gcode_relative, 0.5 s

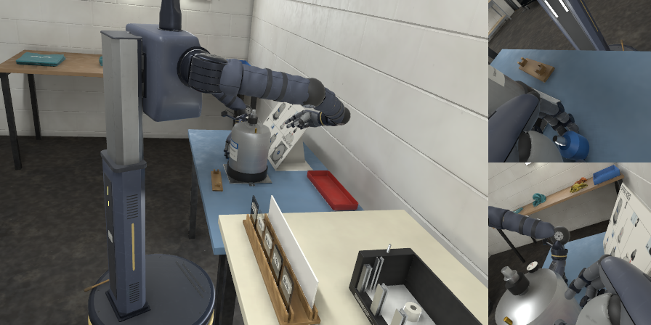R 553 -81 992, -73 46 -50, 54 84 0, 16, tips 15 25 124, 16 68 126, 6 44 74, -10 40 66, -21 39 60. L 480 214 739, 0 0 -100, 83 56 0, 33, tips 15 -22 124, 24 -69 125, 6 -70 125, -10 -41 65, -22 -39 59. Base. Camera -510 -1206 1502, 55 72 -42, 82 -56 10

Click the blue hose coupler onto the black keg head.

T1 G91 G1 X0.0 Y0.0 Z0.0 A0.0 B0.0 C0.0 S15.3
T2 G91 G1 X0.0 Y0.0 Z0.0 A0.0 B0.0 C0.0 S26.2
T2 M100 (thumb) 0.5 -0.4 0.1
T2 M100 (index) 0.1 1.7 0.2
T2 M100 (middle) 0.0 6.4 1.0
